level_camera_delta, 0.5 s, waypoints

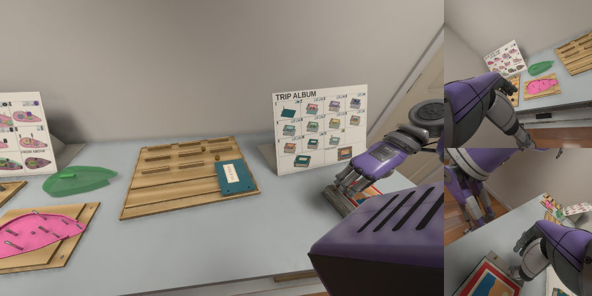R 363 354 258, -4 100 1, -94 -3 -33, 30, tips 15 23 124, 21 69 126, 4 68 126, -13 68 122. L -423 89 -107, 0 100 0, 49 0 -87, 96, tips 15 12 123, 21 -106 124, 4 -106 125, -13 -107 122. Base. Head -29 39. Camera 451, 0 63 78, 100 0 0

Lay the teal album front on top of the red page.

R500496500500500500520t499486502i500519499m500511500r500505500 L500500500 B500500500
